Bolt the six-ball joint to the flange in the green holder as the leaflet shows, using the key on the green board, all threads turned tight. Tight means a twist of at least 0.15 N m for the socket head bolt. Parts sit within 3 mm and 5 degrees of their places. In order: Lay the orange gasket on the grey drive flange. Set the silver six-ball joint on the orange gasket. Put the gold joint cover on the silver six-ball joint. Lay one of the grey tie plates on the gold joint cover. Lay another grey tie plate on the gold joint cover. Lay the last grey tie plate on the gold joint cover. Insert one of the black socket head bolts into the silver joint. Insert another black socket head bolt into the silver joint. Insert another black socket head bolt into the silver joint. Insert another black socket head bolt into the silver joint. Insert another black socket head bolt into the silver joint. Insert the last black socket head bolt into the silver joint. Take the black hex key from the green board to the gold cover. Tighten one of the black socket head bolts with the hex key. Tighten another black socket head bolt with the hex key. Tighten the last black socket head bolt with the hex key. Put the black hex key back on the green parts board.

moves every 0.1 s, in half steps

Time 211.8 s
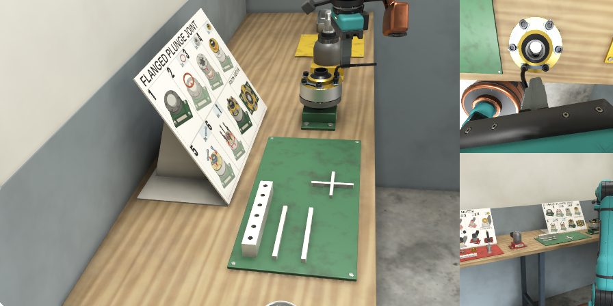C531 R553623539500600500496500600000

R504498420500504500500
R473498425
R444498445
R428498473498502499500
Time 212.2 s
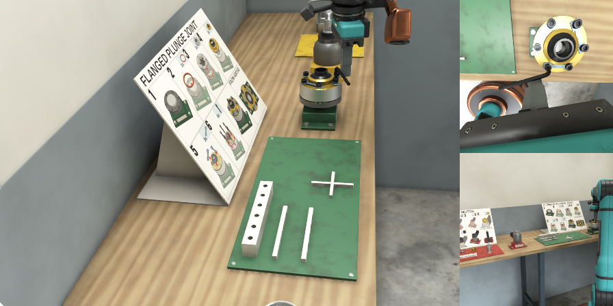C531 R549623529500600500497500600000

R424496506
R432498536500502500500
R457496560500502500500
R485496575
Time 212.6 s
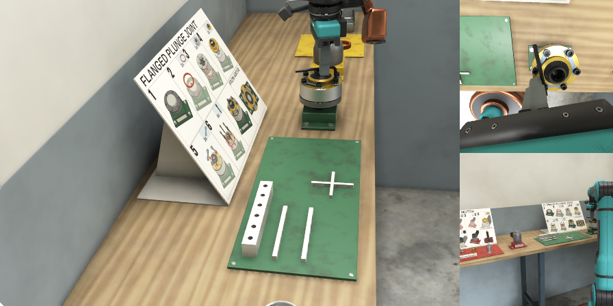C531 R538623534501600500499500600000

R521496573500504500500
R549498562
R572498532502504501500
R582496503
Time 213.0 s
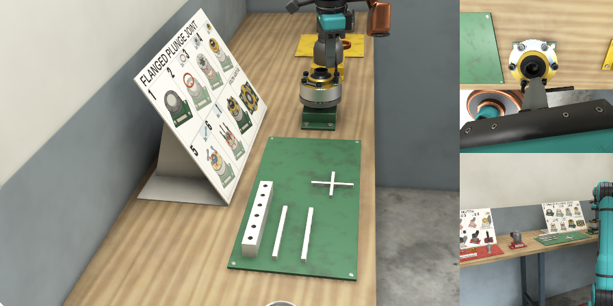C531 R545623543500600500500500600000

R575496468502502501500
R558494444
R527498425500502500500
R497498421
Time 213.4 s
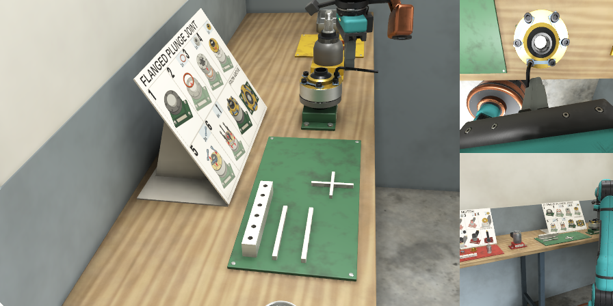C531 R554623535500600500501500600000

R463498431500504500500
R439498449
R424498482
R424498513500502500500
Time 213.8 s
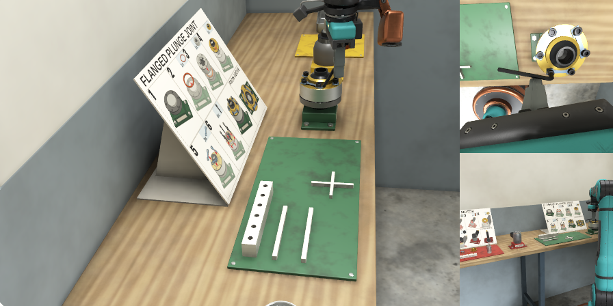C531 R545623528500600500503500600000

R440498545
R464496567500502500500
R498496576500502500500
R529496571500504500500
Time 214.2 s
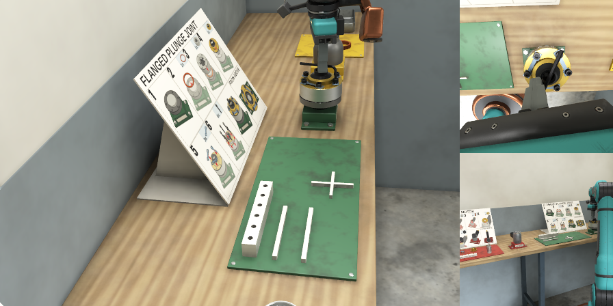C531 R539623538501600500504500600000

R558496551
R575496527
R580496492500502500500
R572496462
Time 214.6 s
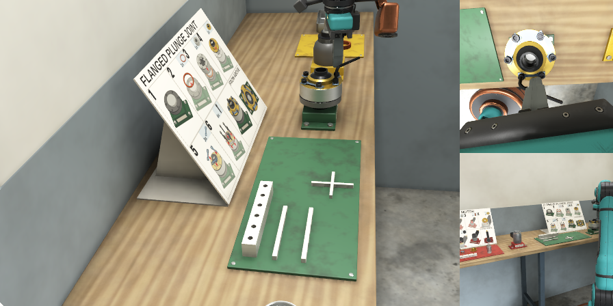C531 R550623543500600500506500600000

R548496436500504500500
R520498421
R484498422
R456498434500502500500
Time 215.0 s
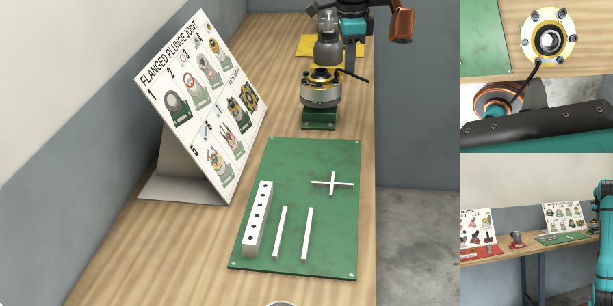C531 R553623533500600500507500600000

R432498461500502500500
R423498488
R429498525500502500500
R444498550
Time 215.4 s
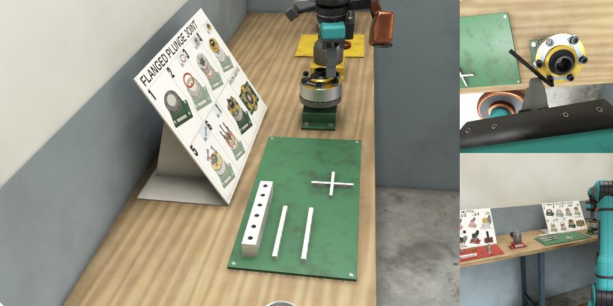C531 R541623530501600500508500600000

R474496571499504502500
R506496576
R538496568
R563496547502502501500
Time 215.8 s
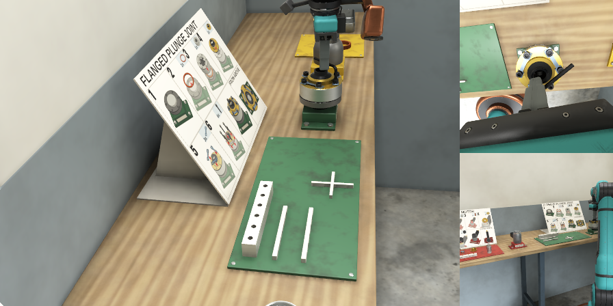C531 R541623542500600499510501600000

R577496516
R579496485
R566496453500504500500
R544496431
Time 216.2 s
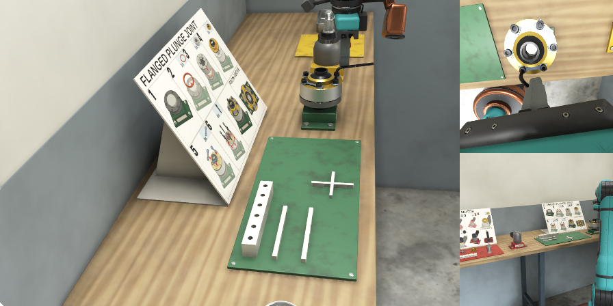C531 R552623541500600500511500599000

R508498421
R477498423501502498500
R447498440
R429498466500502500500
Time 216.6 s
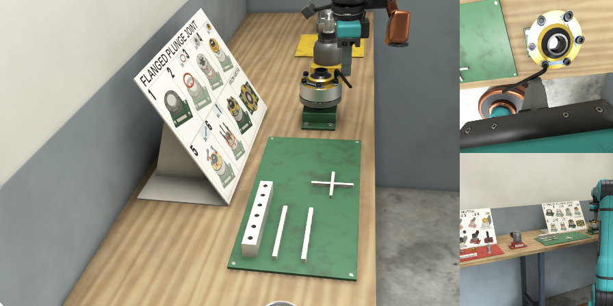C531 R549623529500600500512500599000

R425496501500504500500
R431498533
R453498558
R480498572499502502500
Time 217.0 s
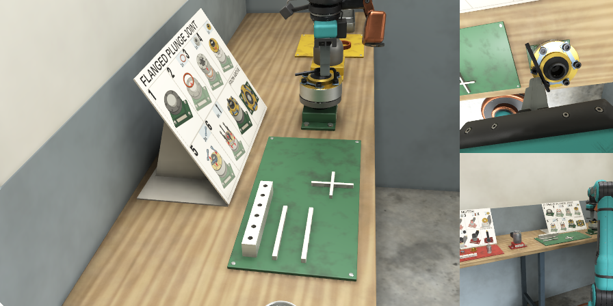C531 R539623532501600500514500599000

R507496570
R524496557
R534496540
R538498526
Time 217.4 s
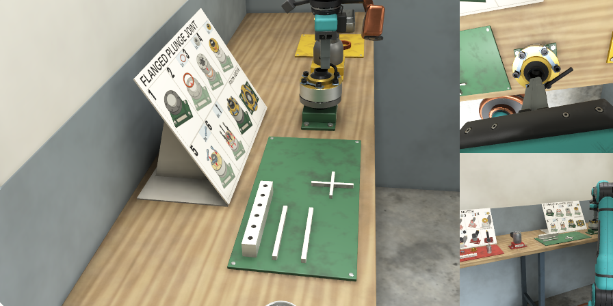C531 R541623542500600499515501599000

R537496516
R535498512
R528498508
hold
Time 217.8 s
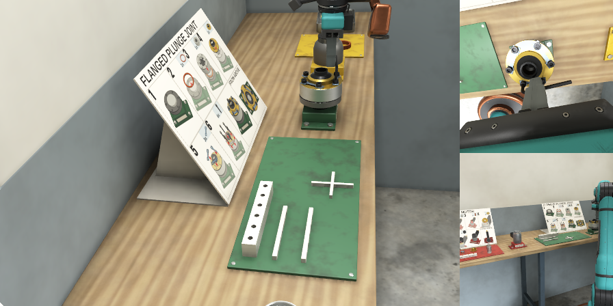C531 R545623544499600499515501599000

hold
hold
hold
hold
